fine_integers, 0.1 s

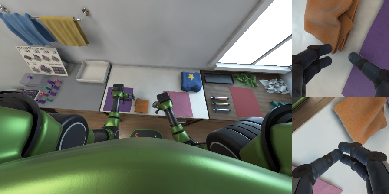R 379 -72 881, 22 38 -90, 47 77 44, 0, tips 0 -5 144, 12 6 146, -12 6 146. L 452 158 848, 7 -58 -81, -15 80 -58, 26, tips 0 22 145, 12 -21 146, -12 -21 146. Base. Head 3 66. Camera 92 3 1730, 41 2 -91, 5 -100 0
37949,-7159,88090,7925,28460,6698,0,0,-524,14365,1152,552,14620,-1151,566,14624,45172,15814,84751,-2627,29589,-9507,2599,0,2196,14520,1151,-2145,14639,-1152,-2081,14621,0,0,0,489,11506

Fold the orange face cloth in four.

38137,-6832,87849,8975,28101,6957,4619,0,-3624,14565,1152,3552,14720,-1152,3566,14724,44257,15919,84566,-2886,29708,-8838,2577,0,2160,14526,1152,-2109,14629,-1152,-2069,14626,-22,-3,0,489,11506
